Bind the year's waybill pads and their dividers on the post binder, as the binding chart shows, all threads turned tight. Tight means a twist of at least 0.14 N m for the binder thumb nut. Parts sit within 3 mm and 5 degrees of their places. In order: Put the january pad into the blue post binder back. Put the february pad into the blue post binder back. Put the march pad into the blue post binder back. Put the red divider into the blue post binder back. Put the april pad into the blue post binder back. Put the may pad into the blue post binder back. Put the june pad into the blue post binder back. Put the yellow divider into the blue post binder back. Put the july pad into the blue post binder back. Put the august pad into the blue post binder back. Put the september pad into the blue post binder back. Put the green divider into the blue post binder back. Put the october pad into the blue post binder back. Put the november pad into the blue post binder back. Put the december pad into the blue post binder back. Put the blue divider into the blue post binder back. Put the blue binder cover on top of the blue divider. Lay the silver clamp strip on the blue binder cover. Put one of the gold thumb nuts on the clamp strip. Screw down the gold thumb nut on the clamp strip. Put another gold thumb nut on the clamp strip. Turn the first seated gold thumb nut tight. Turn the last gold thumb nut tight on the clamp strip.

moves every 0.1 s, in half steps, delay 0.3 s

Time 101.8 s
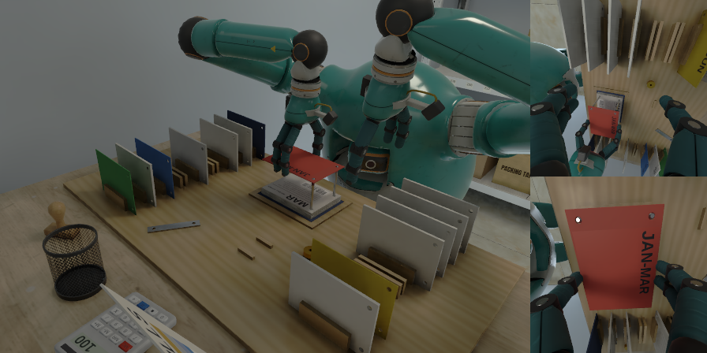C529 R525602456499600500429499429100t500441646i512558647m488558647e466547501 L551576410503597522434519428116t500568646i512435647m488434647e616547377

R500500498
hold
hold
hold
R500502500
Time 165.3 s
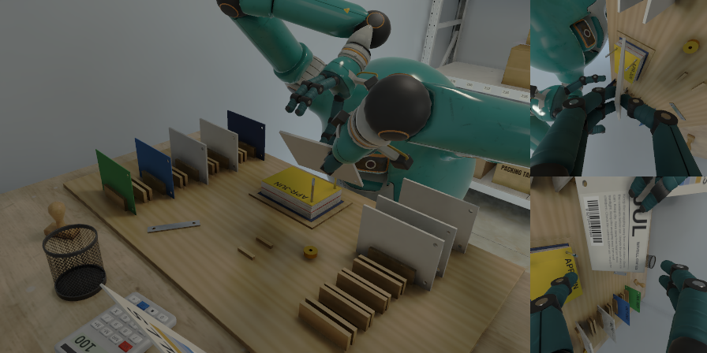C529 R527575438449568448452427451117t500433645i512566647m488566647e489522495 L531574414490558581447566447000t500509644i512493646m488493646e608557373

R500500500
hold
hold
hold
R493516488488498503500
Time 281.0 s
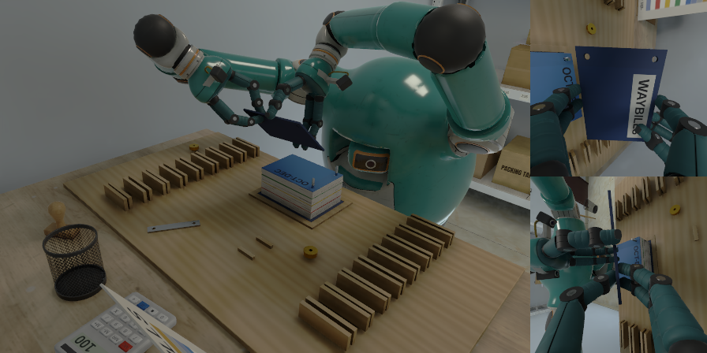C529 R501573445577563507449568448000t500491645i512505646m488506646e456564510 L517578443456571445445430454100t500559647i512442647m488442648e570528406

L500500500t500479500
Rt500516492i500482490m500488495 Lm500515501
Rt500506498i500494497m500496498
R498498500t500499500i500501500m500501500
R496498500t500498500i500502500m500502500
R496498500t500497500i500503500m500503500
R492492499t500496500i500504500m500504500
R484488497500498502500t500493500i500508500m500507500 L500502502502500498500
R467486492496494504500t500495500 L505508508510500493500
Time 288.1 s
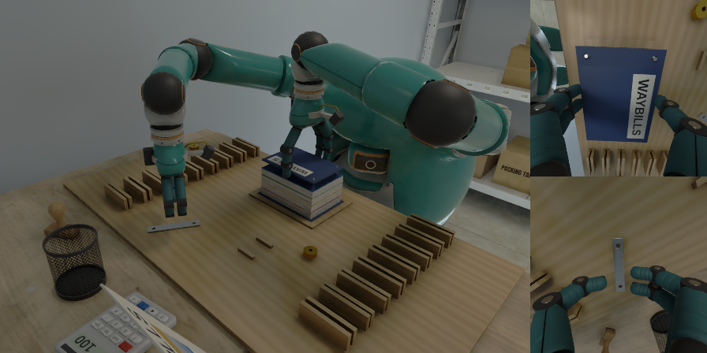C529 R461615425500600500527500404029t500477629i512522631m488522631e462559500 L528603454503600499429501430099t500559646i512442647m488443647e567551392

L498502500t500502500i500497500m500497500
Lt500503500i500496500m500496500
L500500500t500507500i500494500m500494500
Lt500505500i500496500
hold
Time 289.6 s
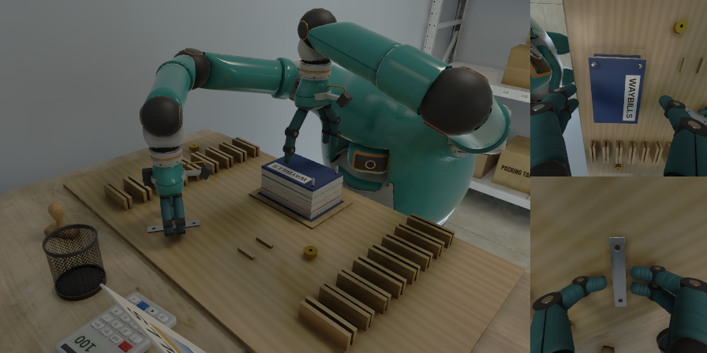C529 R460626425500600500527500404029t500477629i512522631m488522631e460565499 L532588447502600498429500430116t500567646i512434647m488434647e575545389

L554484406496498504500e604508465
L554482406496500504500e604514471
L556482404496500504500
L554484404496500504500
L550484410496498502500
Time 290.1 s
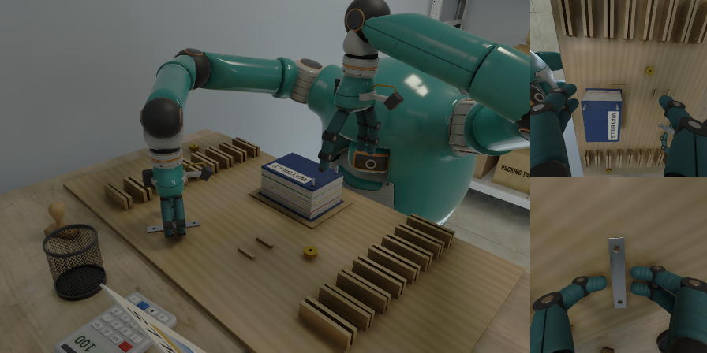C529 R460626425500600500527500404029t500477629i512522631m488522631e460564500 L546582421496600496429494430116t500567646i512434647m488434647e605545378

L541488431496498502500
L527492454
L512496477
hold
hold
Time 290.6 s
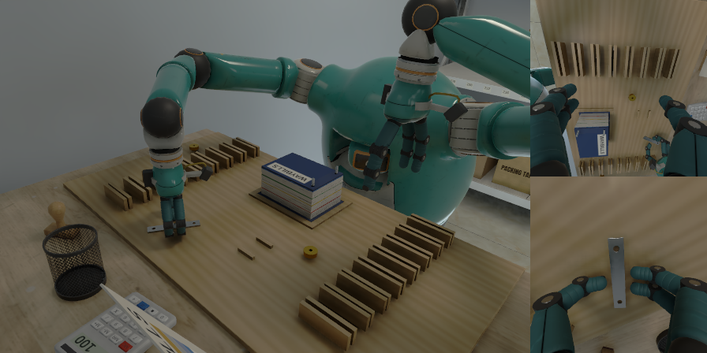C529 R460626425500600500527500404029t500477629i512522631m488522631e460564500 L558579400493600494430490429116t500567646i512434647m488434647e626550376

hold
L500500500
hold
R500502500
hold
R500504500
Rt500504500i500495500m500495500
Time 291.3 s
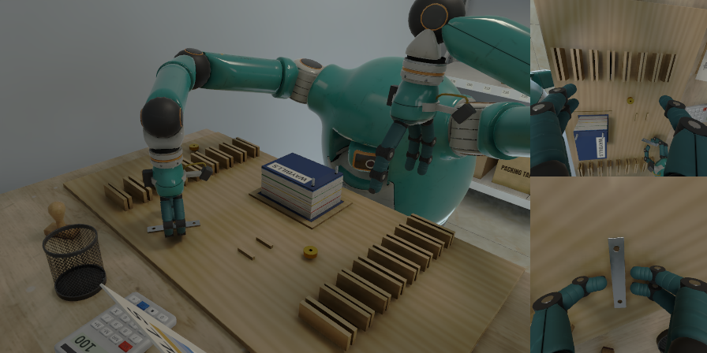C529 R460626425500600500527500404029t500477629i512522631m488522631e460564499 L558578399493600493430490429116t500567646i512434647m488434647e626550376

hold
Rt500504500i500495500m500495500
Rt500503500i500495500m500495500
Rt500503500i500495500m500495500
Rt500503500i500495500m500495500
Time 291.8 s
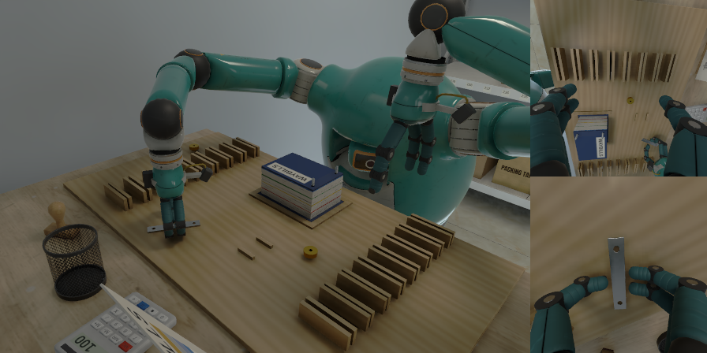C529 R460627425500600500527500404022t500480629i512519631m488518631e460565499 L558578399493600493430490429116t500567646i512434647m488434647e626550376

Rt500503500i500495500m500495500
Rt500504500i500495500m500501500
Rt500500499i500499499m500499499
R500504502t500502498i500498498m500498498
hold
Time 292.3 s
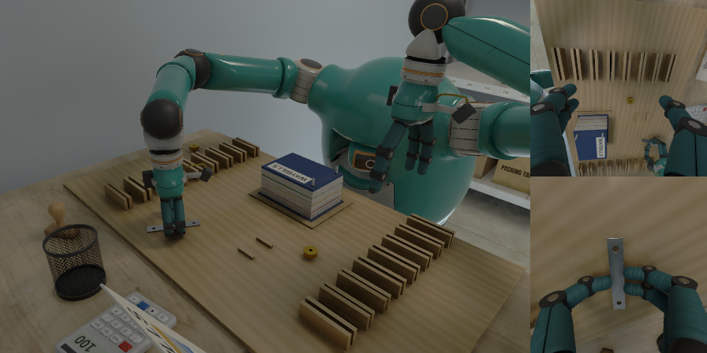C529 R460627425500600500527500404013t500483630i512513631m488513631e460565499 L558578399493600493430490429116t500567646i512434647m488434647e626550376

Rt500503499i500497499m500496499
Rt500503499
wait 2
R500496500
R500490502
R500480500
R500470500
R502442500
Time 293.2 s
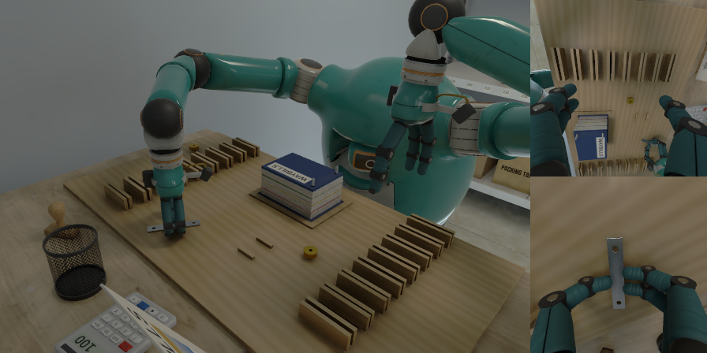C529 R460626425500600500527500404012t500483630i512512631m488512631e460564500 L558578399493600493430490429116t500567646i512434647m488434647e626550376

R508416501500498500500
R526402502500494500500
R546408505500492500500e516450503
R573430507500486500500
R593454510500482500500
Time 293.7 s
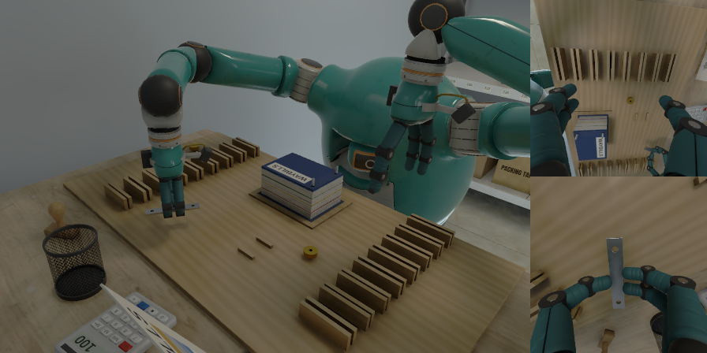C529 R461611425501600500528500404012t500483630i512512631m488512631e462557500 L558578399493600493430490429116t500567646i512434647m488434647e626550376

R605476511500480500500
R609492511502478500500
R609500511502478500500e517486481
R609502511500478500500e521482479
R611500510500478500500e524484472
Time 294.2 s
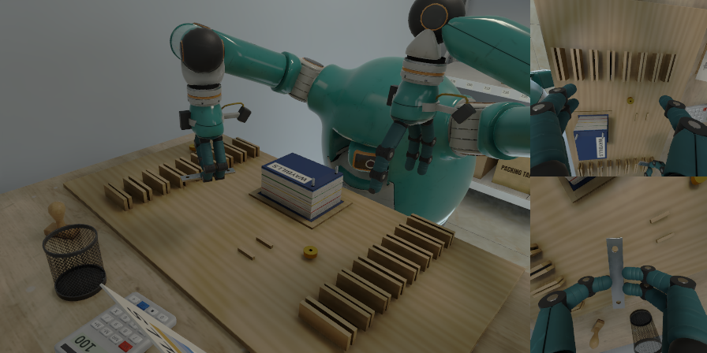C529 R484597427500600499542499409012t500483630i512512631m488512631e466549498 L558578399493600493430490429116t500567646i512434647m488434647e626550376

R611500510500478498500e528488466
R609500511500478498500e533488462
R607504511502478500500e537488459
R595510510500482500500
R577516507500486498500
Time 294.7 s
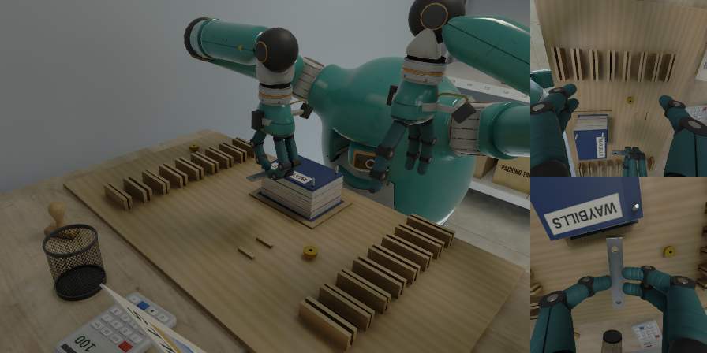C529 R515597430500600500561500420012t500483630i512512631m488512631e473545490 L558578399493600493430490429116t500567646i512434647m488434647e626550376

R542514505500492498500
R514504501
hold
hold
hold
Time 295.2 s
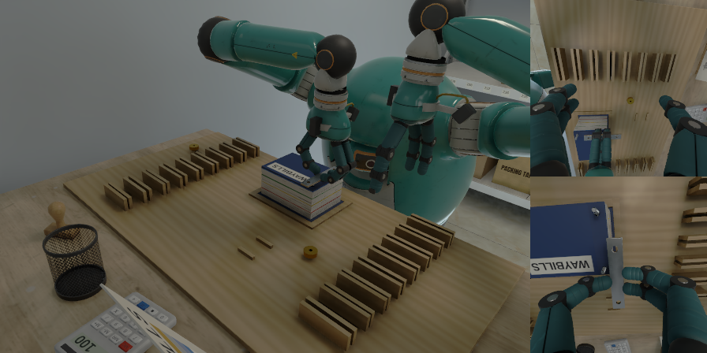C529 R535600432500600500570500429012t500483630i512512631m488512631e480544483 L558578399493600493430490429116t500567646i512434647m488434647e626550376

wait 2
R505502522
R511504545502498500500
R514504553
R513504549
R508504530
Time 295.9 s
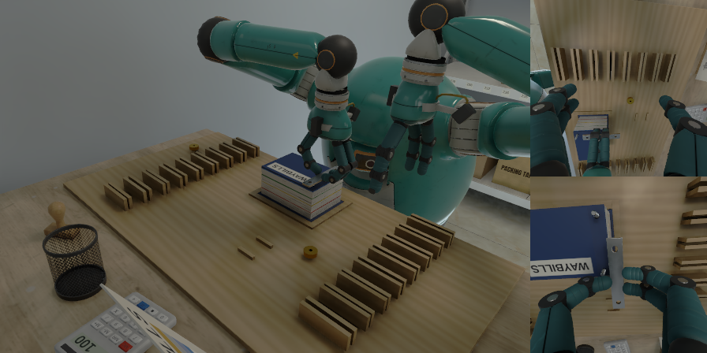C529 R535600435500600500570500429012t500483630i512512631m488512631e478544484 L558578399493600493430490429116t500567646i512434647m488434647e626550376

R503504508
R500504500
hold
R500502500
hold
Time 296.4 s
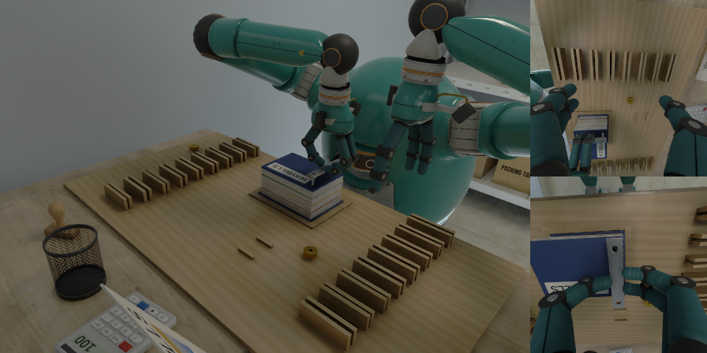C529 R538601443500600500571500429012t500483630i512512631m488512631e477544486 L558578399493600493430490429116t500567646i512434647m488434647e626550376

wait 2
R502500500t500504497m500496498
hold
R502502500t500505497i500497499
R500504500
hold
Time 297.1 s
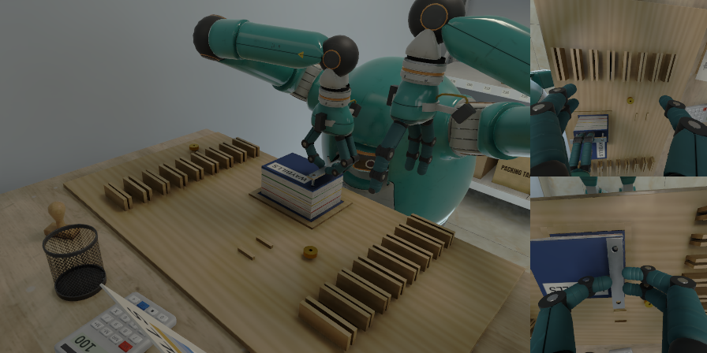C529 R538601443500600500571500430012t500483630i512512631m488512631e477544486 L558578399493600493430490429116t500567646i512434647m488434647e626550376

R498502500
hold
R500502498
R502502498498502502500
hold
R502500502500500500500
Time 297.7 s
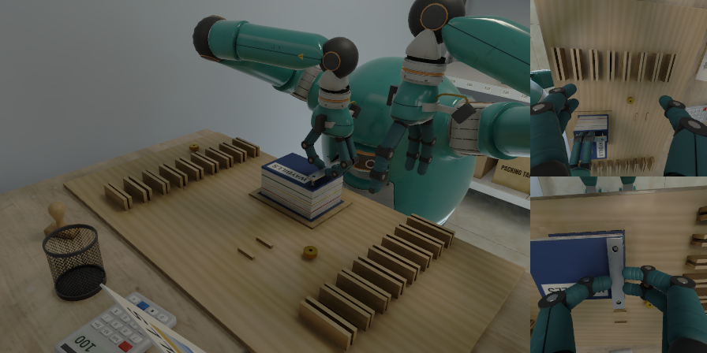C529 R538602443500600500571500430012t500483630i512512631m488512631e477544486 L558578399493600493430490429116t500567646i512434647m488434647e626550376

Re500494504
hold
R500500500
hold
hold
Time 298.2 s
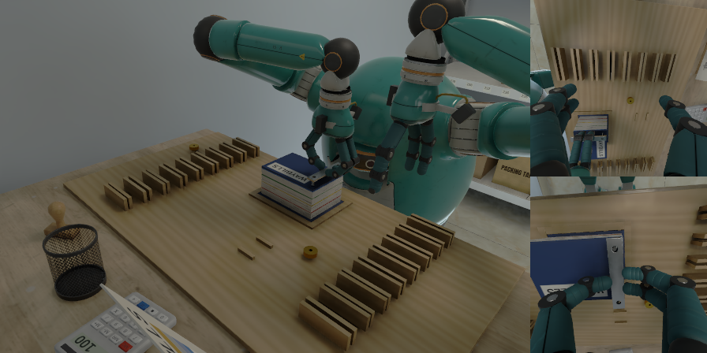C529 R538603443500600500571500429012t500483630i512512631m488512631e477543486 L558578399493600493430490429116t500567646i512434647m488434647e626550376

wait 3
R500504500
R500508500
R500510502
R500510502t500504499
R500512500t500501500i500499500m500499500
R500512500t500499500i500501500m500501500
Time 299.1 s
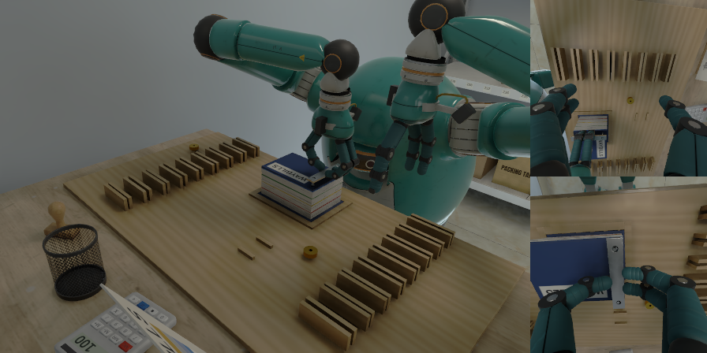C529 R538604443500600500571500429012t500483630i512512631m488512631e477544486 L558578399493600493430490429116t500567646i512434647m488434647e626550376

Rt500498499i500503500m500503500
R500502500t500496500i500504500m500504500
Rt500492501i500511500m500510500
R500496500t500494500i500509500
R498464502
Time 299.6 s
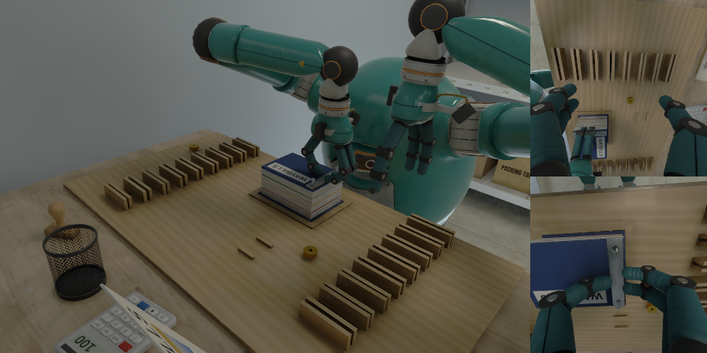C529 R538606443500600500571500429014t500482629i512514631m488514631e477545486 L558578399493600493430490429116t500567646i512434647m488434647e626550376

R492430507500504500500t500500499i500501499m500502499
R474424524500514500500t500499500i500501500m500502500
R453436543500526500500t500498500i500502500m500503500e472468566
R438468558500534500500t500496500i500505500m500505500e461480581
R432498563500536500500e454496587
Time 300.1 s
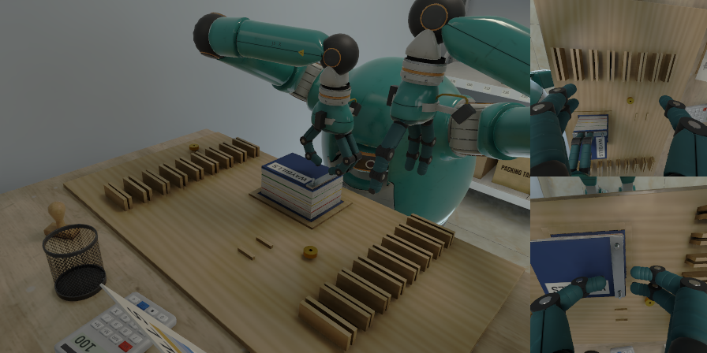C529 R537596444500600500569500427029t500476629i512522631m488522631e476540490 L558578399493600493430490429116t500567646i512434647m488434647e626550376

R428512565502538500500e454508591
R428514565502540500500m500501500
R428514565500540500500
R430514565500538500500
R430514565502538500500
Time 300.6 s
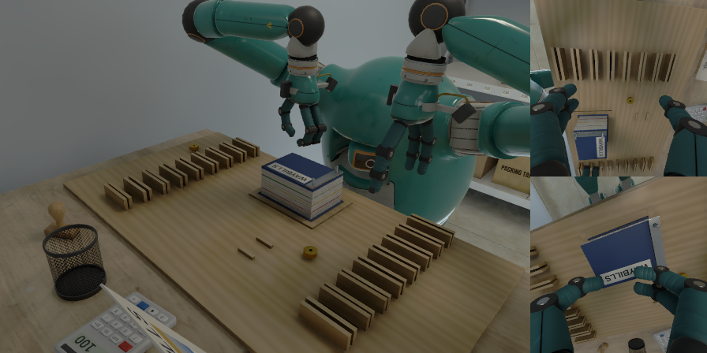C529 R519592461500600500541500409038t500472629i512527631m488527631e464539515 L558578399493600493430490429116t500567646i512434647m488434647e626550376

R428512563502538502500
R428512563500538502500e499520606
R430514565500538500500e507522608
R430514565500538500500e513528603
R428514565502538500500e521528597
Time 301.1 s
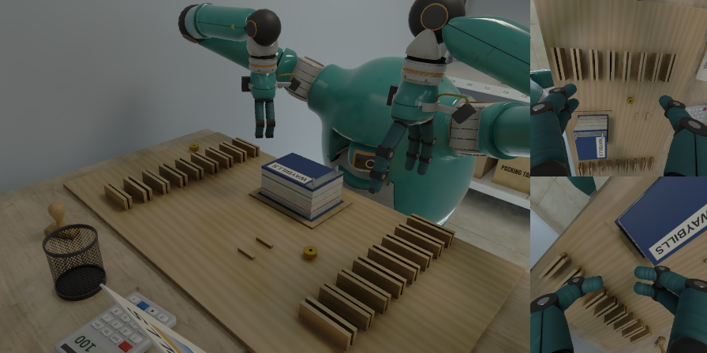C529 R499595479500600500505500400038t500472629i512527631m488527631e459546545 L558578399493600493430490429116t500567646i512434647m488434647e626550376

R428512563502538500500
R430512563500538502500
R430512565500538502500
R428512565500538502500
R428512563500538500500
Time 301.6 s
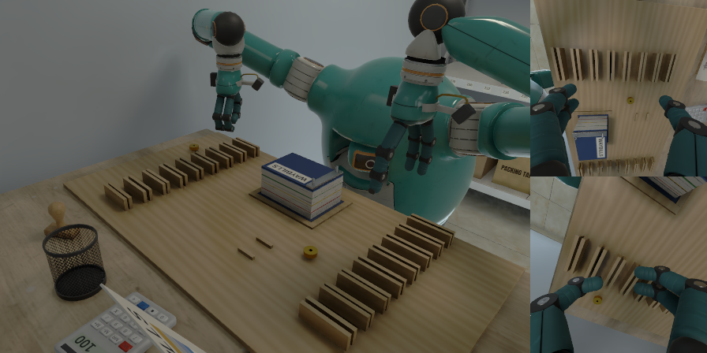C529 R480599497500600499469500405038t500472629i512527631m488527631e466554572 L558578399493600493430490429116t500567646i512434647m488434647e626550376

R432514561500538500500
R440512556502534502500
R449508546502528502500
R470504526500516500500
hold
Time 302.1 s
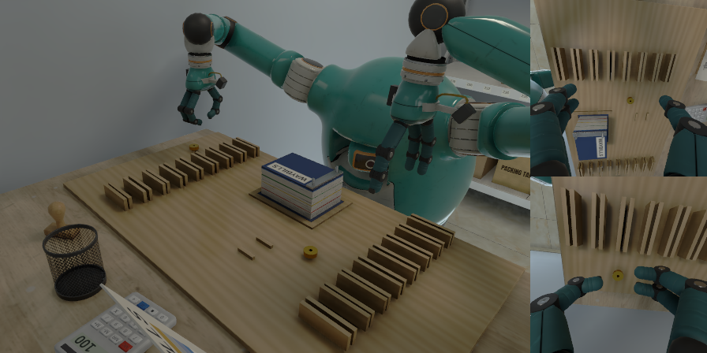C529 R461603514500600499437500422038t500472629i512527631m488527631e476558588 L558578399493600493430490429116t500567646i512434647m488434647e626550376

hold
hold
hold
hold
Rt500495506i500505505m500505505
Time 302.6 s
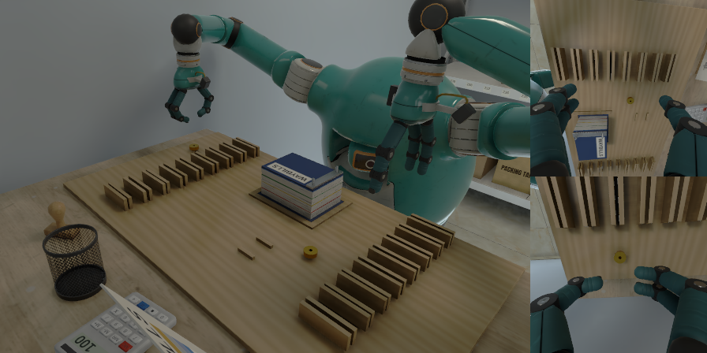C529 R455604519500600500430500429038t500472629i512527631m488527631e478559590 L558578399493600493430490429116t500567646i512434647m488434647e626550376

Rt500481515i500520514m500520514
Rt500464517i500536516m500536516
Rt500465511i500540510m500540510
Rt500471502i500527503m500527503
Ri500513499m500513499
hold
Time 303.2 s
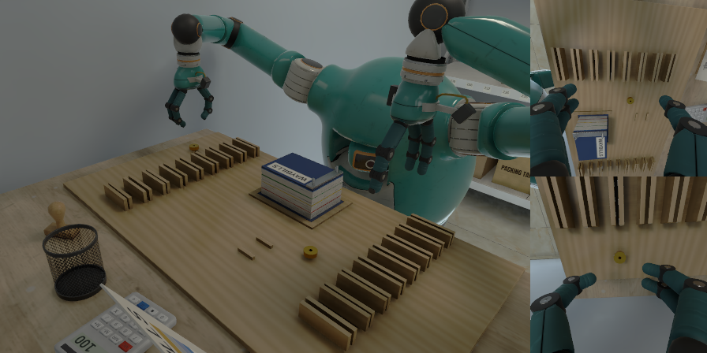C529 R455604519500600500430500429091t500446646i512554647m488554646e478559590 L558578399493600493430490429116t500567646i512434647m488434647e626550376

hold
R500530500t500504500i500496500m500496500
R500554500t500512500i500488500m500488500
R500540500m500488500
Rt500510499i500490499m500489499
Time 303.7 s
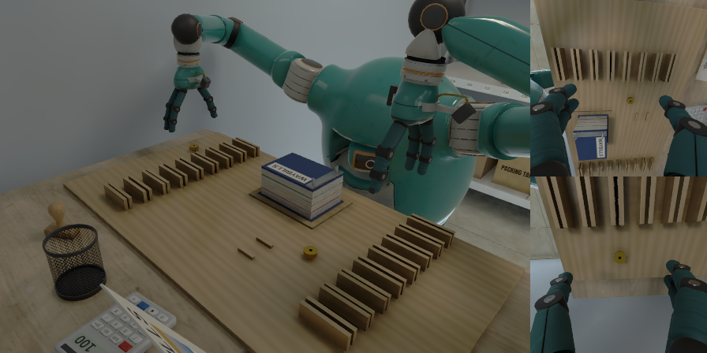C529 R455606519500600500430500429126t500426646i512573647m488573647e478559590 L558578399493600493430490429116t500567646i512434647m488434647e626550376

Rt500507499i500490499m500489499
Rt500506500i500489500m500488500
Rt500505500i500488500m500487500
Rt500506500i500487500m500487500
Rt500508500i500488500m500488500
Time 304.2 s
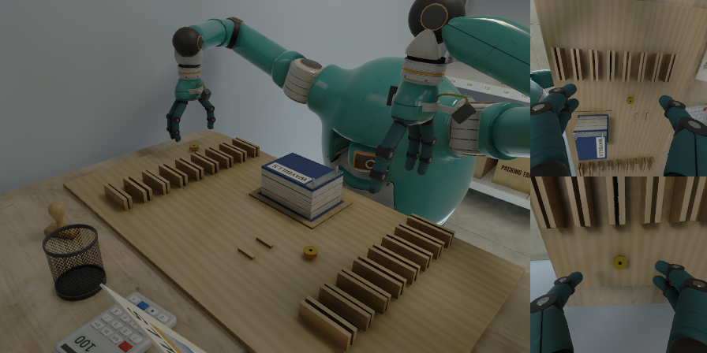C529 R456611519500600500430500429096t500441646i512555646m488554646e479559590 L558578399493600493430490429116t500567646i512434647m488434647e626550376

Rt500508500i500488500m500488500
Rt500509500i500488500m500488500
Rt500509500i500488500m500488500
Rt500509500i500490500m500495500
Rt500509500i500495500m500495500
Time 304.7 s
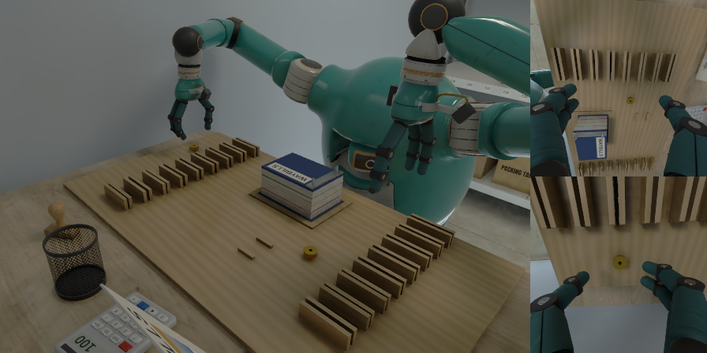C529 R456611519500600500430500429067t500452646i512537647m488535646e479559590 L558578399493600493430490429116t500567646i512434647m488434647e626550376

Rt500511500i500497500
Rt500512500i500498500
Rt500502500i500496500m500497500
Rt500503500i500499500m500499500
Rt500503499i500499500m500499500
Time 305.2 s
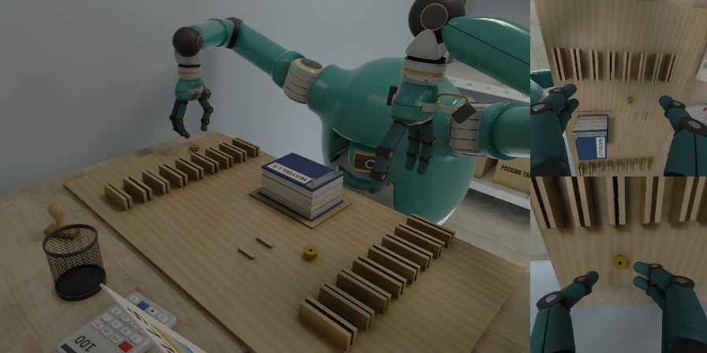C529 R455611519500600500430500429044t500467646i512528647m488528646e479559590 L558578399493600493430490429116t500567646i512434647m488434647e626550376

Rt500508498i500497499m500497499
R500506500t500502500i500500499m500499500
R500530496t500501500i500501500m500501500
R502552494t500499501
R502550496e494506494
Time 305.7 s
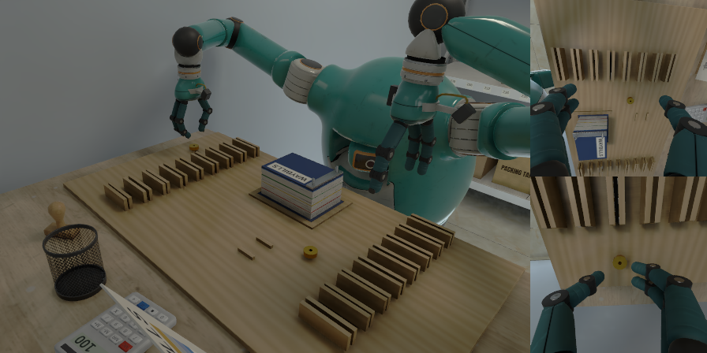C529 R456612519500600500430500429035t500473645i512525646m488525646e479559590 L558578399493600493430490429116t500567646i512434647m488434647e626550376

R502536498e496508498
R500518498
hold
hold
Rt500504500i500496500m500497500
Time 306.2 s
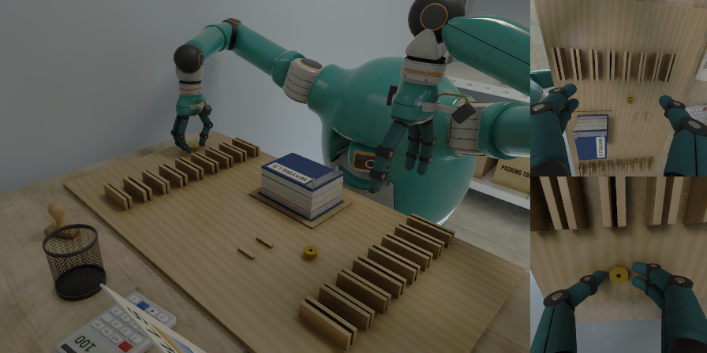C529 R456622518500600500430500429037t500472646i512526646m488527646e478559590 L558578399493600493430490429116t500567646i512434647m488434647e626550376

Rt500505500m500496500
Rt500505500i500495500
Rt500505500i500495500m500496500
Rt500505500i500496500m500496500
Rt500505500i500495500m500496500
Rt500505500i500496500m500496500
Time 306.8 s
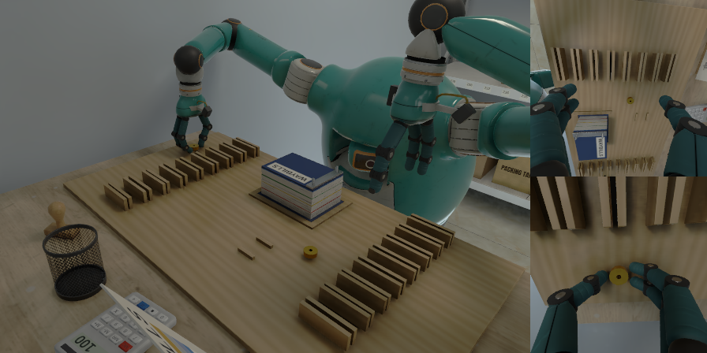C529 R456622518500600500430500429027t500478646i512522646m488523646e478559590 L558578399493600493430490429116t500567646i512434647m488434647e626550376

Rt500505500i500496500m500496500
Rt500500499i500498500m500496500
Rt500503499m500499500
Rt500507497i500496498m500497498
Rt500511496i500494497m500495498
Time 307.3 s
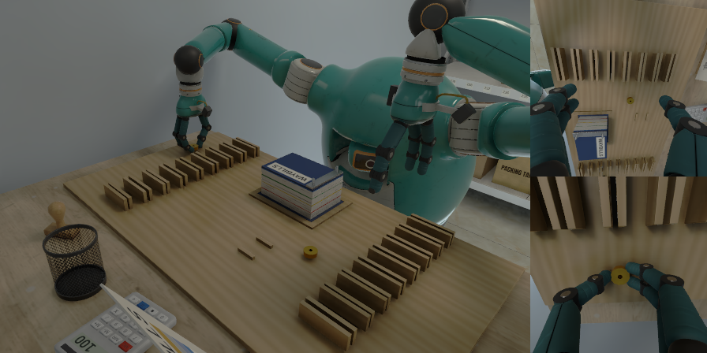C529 R456622518500600500430500429019t500482646i512517647m488519647e478559590 L558578399493600493430490429116t500567646i512434647m488434647e626550376

Rt500509497i500494498
Ri500493498
Rm500494498
hold
hold
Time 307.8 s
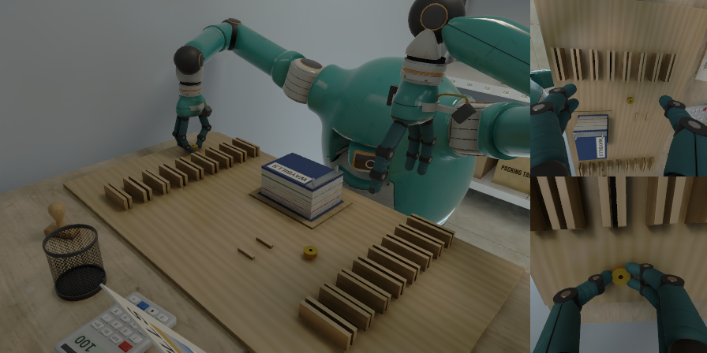C529 R456622518500600500430500429017t500484645i512517646m488518646e478559590 L558578399493600493430490429116t500567646i512434647m488434647e626550376

hold
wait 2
R502452500t500511496i500491497m500492498
R506406498t500512495m500491497
R517392489i500490496
R531400478502500500500
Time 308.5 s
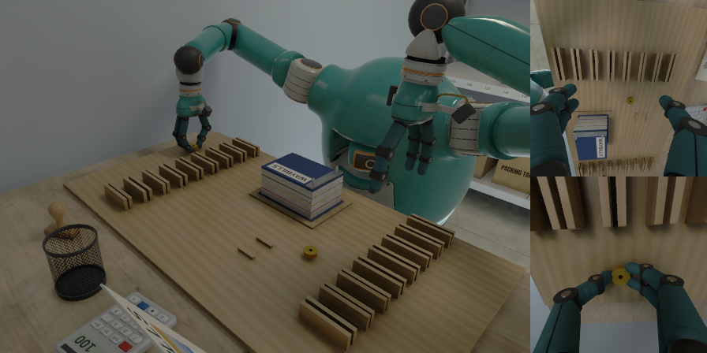C529 R456621518500600500430500429017t500483645i512517646m488518646e478559590 L558578399493600493430490429116t500567646i512434647m488434647e626550376

R550418463
R567440449
R580464440
R586484436
R588494434e465470424
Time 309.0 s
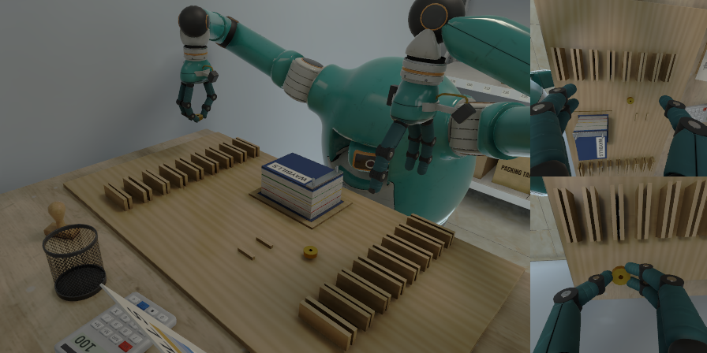C529 R465595512500600500430500429016t500484645i512517646m488518646e472556582 L558578399493600493430490429116t500567646i512434647m488434647e626550376

R588500434
R590502434
R590502434
R588500434e491462390
R588502432e502460386
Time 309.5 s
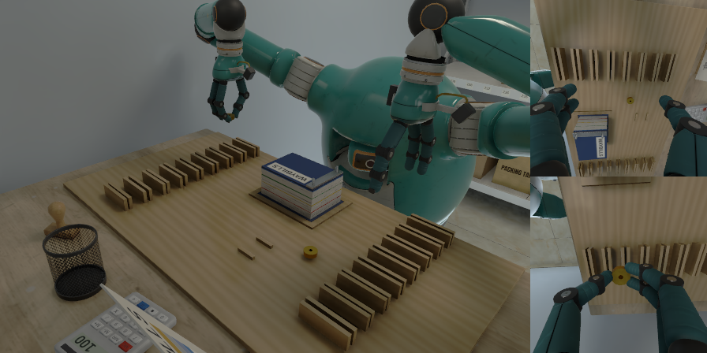C529 R488592494499600500430500429016t500484645i512517646m488518646e462548559 L558578399493600493430490429116t500567646i512434647m488434647e626550376

R590502432e510462383
R590500434e522464382
R588500434e532466388
R588502434
R588502434
